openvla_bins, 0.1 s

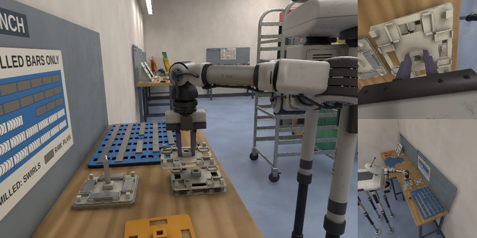R 22 95 749, 3 97 25, 100 -5 6, 27. Base. Camera 377, -3 -97 -24

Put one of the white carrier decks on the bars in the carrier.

110 123 124 126 128 129 42 128 128 128
